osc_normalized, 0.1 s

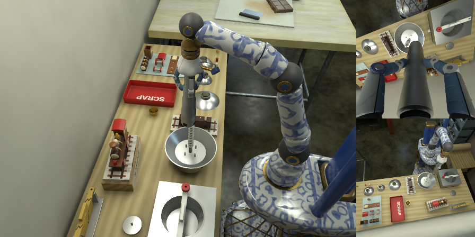R 472 -72 529, 0 0 -100, 74 68 0, 37, tips 0 -27 146, 22 13 145, -23 14 145. Base. Camera 391 683 1212, 11 -66 -74, -99 -15 -1

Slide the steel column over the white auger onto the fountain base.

[0.001, -0.007, 0.000, 0.000, 0.000, 0.000, 0.69, 0.000, 0.000, 0.000, 0.000, 0.000, 0.000, 0.000, 0.000, 0.000, 0.000, 0.000, 0.000]
